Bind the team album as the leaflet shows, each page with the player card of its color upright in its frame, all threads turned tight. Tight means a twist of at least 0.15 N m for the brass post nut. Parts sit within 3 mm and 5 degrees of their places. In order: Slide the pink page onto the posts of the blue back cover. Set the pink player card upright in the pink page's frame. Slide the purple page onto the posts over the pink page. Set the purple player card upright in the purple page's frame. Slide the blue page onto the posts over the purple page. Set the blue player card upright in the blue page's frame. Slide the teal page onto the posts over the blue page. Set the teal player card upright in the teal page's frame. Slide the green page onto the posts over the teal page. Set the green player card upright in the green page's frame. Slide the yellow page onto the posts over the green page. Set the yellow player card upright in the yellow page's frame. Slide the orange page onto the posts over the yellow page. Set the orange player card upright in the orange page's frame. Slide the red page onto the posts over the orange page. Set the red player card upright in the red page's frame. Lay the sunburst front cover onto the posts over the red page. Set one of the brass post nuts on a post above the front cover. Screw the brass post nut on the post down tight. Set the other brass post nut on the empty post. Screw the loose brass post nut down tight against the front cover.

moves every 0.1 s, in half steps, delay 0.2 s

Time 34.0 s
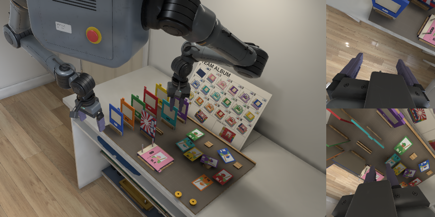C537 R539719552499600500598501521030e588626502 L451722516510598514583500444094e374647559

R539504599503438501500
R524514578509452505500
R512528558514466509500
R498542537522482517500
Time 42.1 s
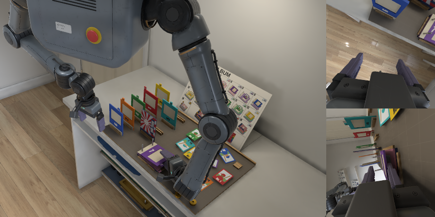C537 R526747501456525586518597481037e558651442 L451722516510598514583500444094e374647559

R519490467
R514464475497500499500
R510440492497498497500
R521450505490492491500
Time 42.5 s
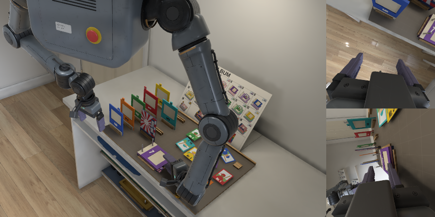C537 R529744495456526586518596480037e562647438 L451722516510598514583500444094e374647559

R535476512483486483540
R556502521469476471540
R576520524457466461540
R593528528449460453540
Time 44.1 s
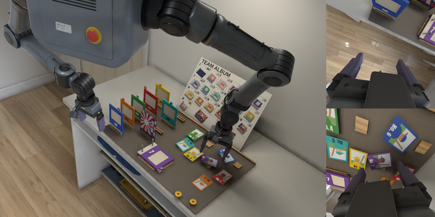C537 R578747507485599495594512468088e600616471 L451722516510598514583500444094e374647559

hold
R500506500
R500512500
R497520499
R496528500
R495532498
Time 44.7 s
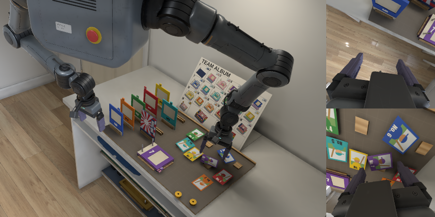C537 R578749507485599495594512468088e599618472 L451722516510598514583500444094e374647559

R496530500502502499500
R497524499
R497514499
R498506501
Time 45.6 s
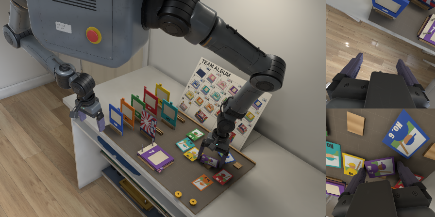C537 R577757507486599495594511467088e596623474 L451722516510598514583500444094e374647559

hold
hold
R498500501501500502460
R496500501500500500490
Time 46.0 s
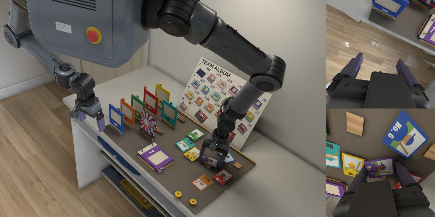C537 R578757507486599495594512467075e596623474 L451722516510598514583500444094e374647559

R498500501500500500490
R500500500500500500490
hold
hold
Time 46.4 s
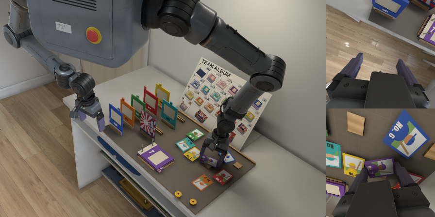C537 R577757507486599495594512467075e596623474 L451722516510598514583500444094e374647559

hold
hold
hold
R498474501
R496448501500498500500
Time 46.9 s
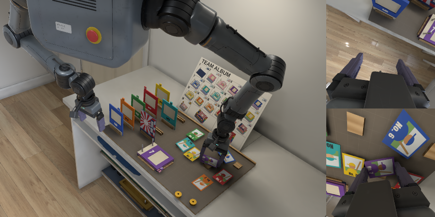C537 R577757507486599495594512467075e596623474 L451722516510598514583500444094e374647559

R486448501500490500500
R461464500502478499500
R432478501506464498500e503494507
R408484500505452496500
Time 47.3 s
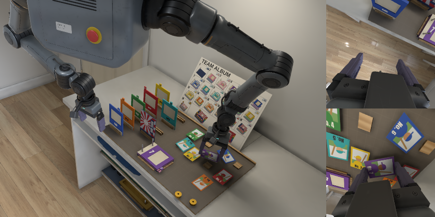C537 R573747507487599495596512475075e599617470 L451722516510598514583500444094e374647559

R390486500506442493500
R382486499506436493500
R378486501507436495500
R380486502507436495500e473542551
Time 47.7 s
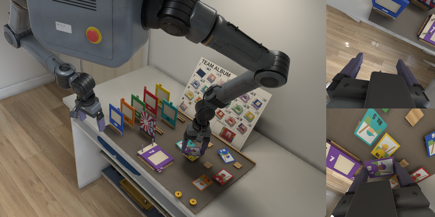C537 R550743507493600495598508518075e597621475 L451722516510598514583500444094e374647559

R389486501507440495500e467544558
R400488503507448495500e463544553
R427500501505462496500e465536542
R453512501503474497500
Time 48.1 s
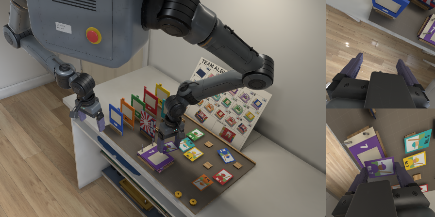C537 R525740507498600499580502560075e590630487 L451722516510598514583500444094e374647559

R477524501
R492530501500496500500
R499520498
R502506499
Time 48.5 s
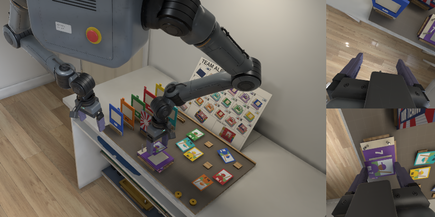C537 R519745508500600500572500569075e585635491 L451722516510598514583500444094e374647559

hold
hold
R506514493500502500500
R513526489
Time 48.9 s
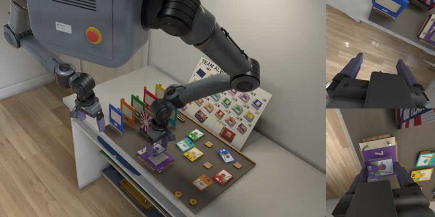C537 R519746508500600500572500569075e585636491 L451722516510598514583500444094e374647559

R513526489500502500500
R509520494
R504518499
R501516497
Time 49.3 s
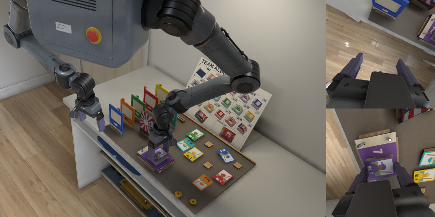C537 R521751506500600500573500568075e585636490 L451722516510598514583500444094e374647559

R499512498
R500508500
hold
hold
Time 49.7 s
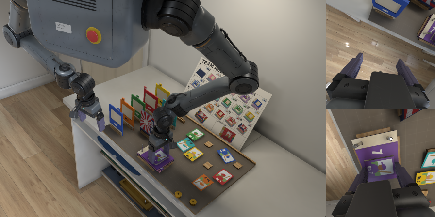C537 R522754505500600500573500568075e583637490 L451722516510598514583500444094e374647559

hold
R500500500498500501510
R500500500498500501508
hold
hold
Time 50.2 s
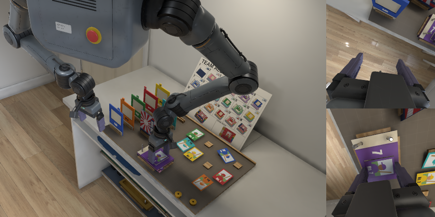C537 R521754505500600499573501568075e583638490 L451722516510598514583500444094e374647559

hold
hold
hold
hold
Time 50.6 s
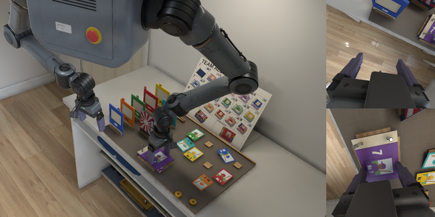C537 R521754505500600499573501568083e583638490 L451722516510598514583500444094e374647559

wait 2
R500486500
R500468500
R502440499e524474495
R500414500500500500460e532464494
R499394503500500500460e532462494
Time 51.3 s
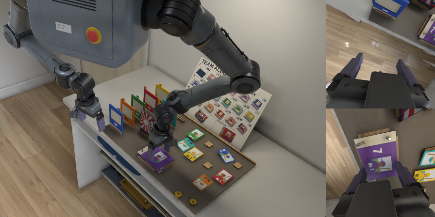C537 R521746505500600499573501568083e586634489 L451722516510598514583500444094e374647559

R495386504500500500460e525468503
R481400518500500500460e505486528
R464424534503500501466e478504558
R438456555
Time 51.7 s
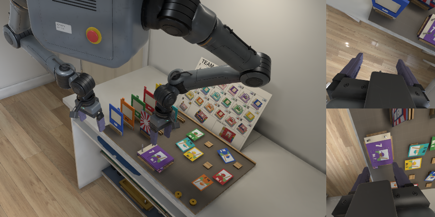C537 R520723507499600500573501568050e591628490 L451722516510598514583500444094e374647559

R418480571501500502500e429522620
R407496580501500504500e416500641
R404502585503500503500e408486637
R404504585503500503500e404494605
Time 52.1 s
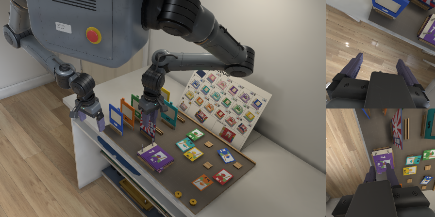C537 R503717521497600502573501568030e578631514 L451722516510598514583500444094e374647559

R404504583503498503500e408504573
R406504578503498503500
R413504575503500503500
R430514562506500504500
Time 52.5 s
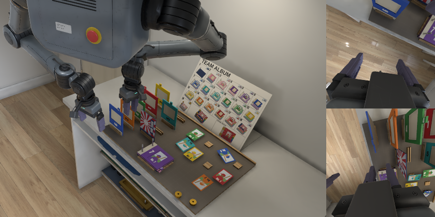C537 R482718540495600504573500569030e557631533 L451722516510598514583500444094e374647559

R449526546507500508500
R468542528511500511500
R483550517513500512500
R493542509510500509500
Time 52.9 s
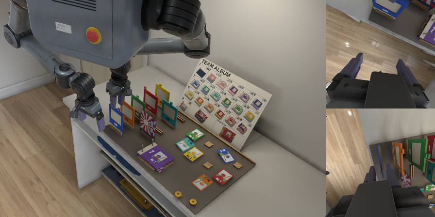C537 R470724551490599509573501569030e548634535 L451722516510598514583500444094e374647559

R497528503507500506500
R499514503
hold
hold
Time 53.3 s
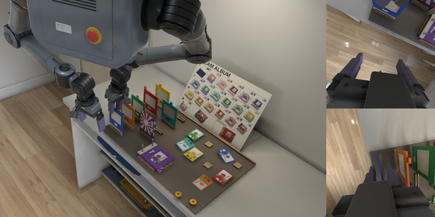C537 R468730552486598515573500569030e549636532 L451722516510598514583500444094e374647559

hold
R502500499500500500470
hold
R500500500
hold
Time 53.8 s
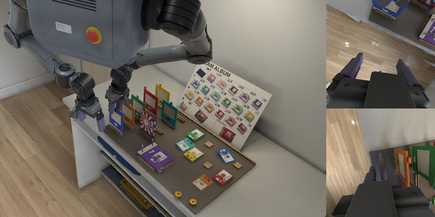C537 R469730552486598515573500569025e550636532 L451722516510598514583500444094e374647559

hold
hold
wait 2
R500470500
R499444498
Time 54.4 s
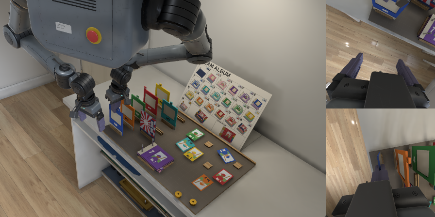C537 R469730552486598515573500569003e550636532 L451722516510598514583500444094e374647559

R505446496500502504500
R514462492499508509500
R533480480499518520500
R548494470500526532500
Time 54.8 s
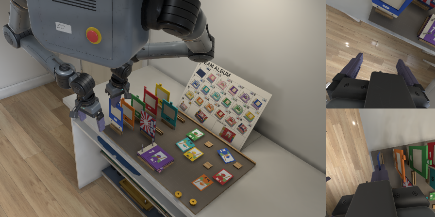C537 R469721552484597515574502568003e555634531 L451722516510598514583500444094e374647559

R566500459502534542500
R574500454502540549500e633480351
R579504445502544553500e613470335
R585506443503548557500e587466328
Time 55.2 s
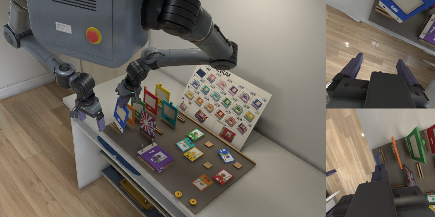C537 R481719544463591521584522550003e581632507 L451722516510598514583500444094e374647559

R587508438504550559500e559466339
R586510436504550559500e533470365
R583514433504550559500e511482390
R582516431504550559500e493498412
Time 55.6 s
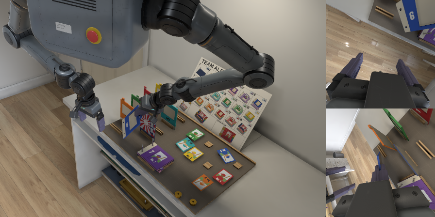C537 R499720531440569540579558520003e595625474 L451722516510598514583500444094e374647559

R577518429504550559500
R572520426503550557500
R563520430502546553500
R552518436502542549500
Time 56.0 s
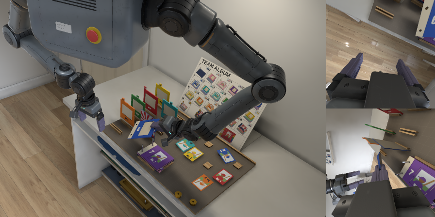C537 R517724517435540565549587496003e591628456 L451722516510598514583500444094e374647559

R537522453502532538500
R522532468499522526500
R510540483500514515500
R504546494
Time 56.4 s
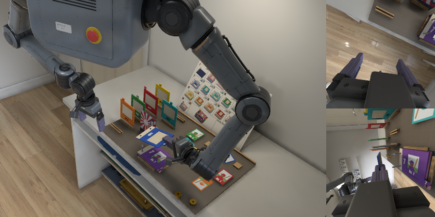C537 R527728504445519582516598488003e577639445 L451722516510598514583500444094e374647559

R500534500
R499514503
R500504500
hold
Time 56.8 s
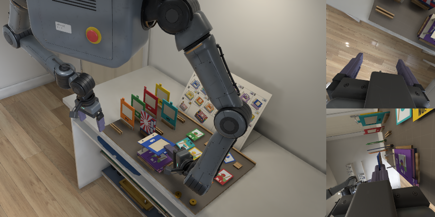C537 R528736503448517584511599487003e568645443 L451722516510598514583500444094e374647559

hold
R500504500
R500512500499500498500
R498516501
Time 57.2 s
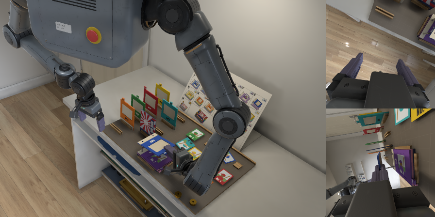C537 R528736503448517584512598487003e568646443 L451722516510598514583500444094e374647559

R498518501
R498514501
R500512500
hold
